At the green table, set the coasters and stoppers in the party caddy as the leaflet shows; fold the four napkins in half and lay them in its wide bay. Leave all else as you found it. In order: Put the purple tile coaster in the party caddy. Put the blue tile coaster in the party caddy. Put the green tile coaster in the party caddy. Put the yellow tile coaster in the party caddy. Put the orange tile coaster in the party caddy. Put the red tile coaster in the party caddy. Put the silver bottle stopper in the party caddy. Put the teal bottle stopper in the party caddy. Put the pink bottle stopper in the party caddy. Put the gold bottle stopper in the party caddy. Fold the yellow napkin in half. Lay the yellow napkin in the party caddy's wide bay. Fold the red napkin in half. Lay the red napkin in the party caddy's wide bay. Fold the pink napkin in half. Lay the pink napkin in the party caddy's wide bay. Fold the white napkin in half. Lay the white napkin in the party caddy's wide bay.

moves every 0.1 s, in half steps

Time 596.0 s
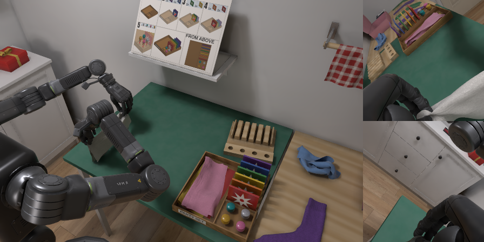C543 R400707448499600501415499552000t515544623i522555625m504555624r488551622l472552609e469695387 L427707494501600499415501552000t516456623i522443626m504444625r487449622l472447609e339677479

R493458490 L495456491502500501500e497476507
R493460490 L495458491
R493460490498500499500 L496460494
R493462490 L494464493499500502500
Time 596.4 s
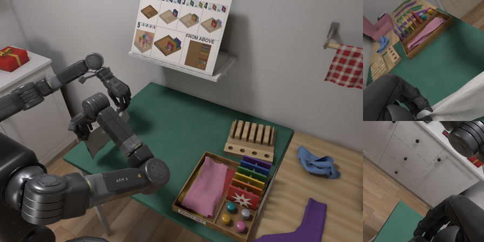C543 R398699446499600500415499552000t515544623i522555625m504555624r488551622l472552609e469690390 L426699492501600500415501552000t516456623i522443626m504444625r487449622l472447609e339673480

R495466491 L496466494
R497474492 L498472495
R498484495 L498482495
hold
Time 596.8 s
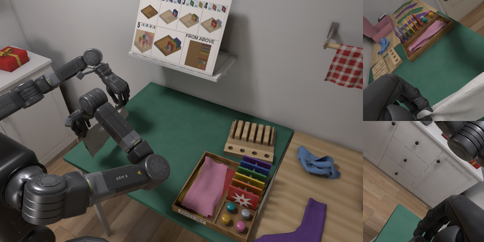C543 R398694445499600500415500552000t515544623i522555625m504555624r488551622l472552609e469688392 L426694491500600500415500552000t516456623i522443626m504444625r487449622l472447609e339670481

hold
hold
R499498497
hold
